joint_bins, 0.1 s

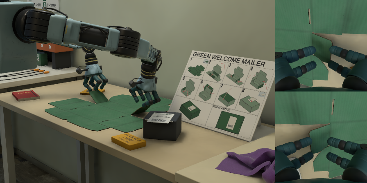R joints 75 35 -94 68 95 -66 -58, 562 -173 45, 1 24 -97, 2 97 24, 27, tips 19 -24 109, 19 19 107, -19 19 107, -19 -24 109. L joints 75 31 -94 65 96 -66 -59, 565 150 45, 0 -25 -97, 1 97 -25, 24, tips 19 23 108, 19 -18 106, -19 -18 106, -19 22 108. Torso joints 721. Base. Camera -624 -1462 524, 65 72 -23, 74 -67 -1

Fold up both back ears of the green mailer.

128 129 131 131 131 129 128 64 128 127 129 128 128 128 128 128 128 128 128 128 128 129 131 129 133 129 127 63 128 129 128 128 128 128 128 128 128 128 129 129 128 128 128 128
